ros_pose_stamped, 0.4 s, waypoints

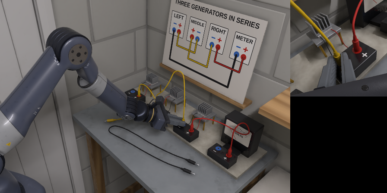R 571 -424 59, 44 -80 -41, -88 -48 0, 12. Camera -298 -570 760, 79 26 -56, 32 -95 0
pose: {position: {x: 0.5713, y: -0.4242, z: 0.0585}, orientation: {x: 0.721, y: -0.429, z: 0.469, w: 0.276}}
gripper: {position: 0.0117}

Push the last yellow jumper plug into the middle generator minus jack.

pose: {position: {x: 0.5686, y: -0.4196, z: 0.0616}, orientation: {x: 0.722, y: -0.427, z: 0.469, w: 0.275}}
gripper: {position: 0.0203}
